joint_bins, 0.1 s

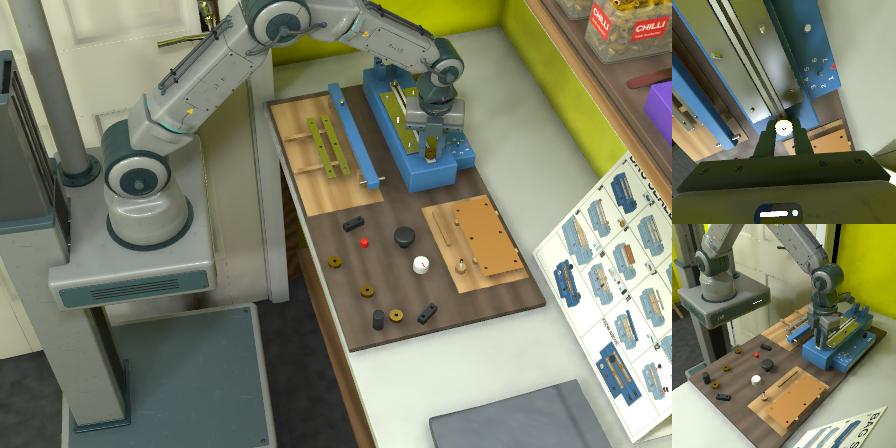R joints -3 39 4 89 -3 52 113, 624 59 101, 0 0 -100, 97 -26 0, 22. Torso joints 468. Camera 217 -1179 1383, 11 64 -76, 98 -17 0

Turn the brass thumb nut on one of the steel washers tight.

128 128 128 128 128 128 128 75 128
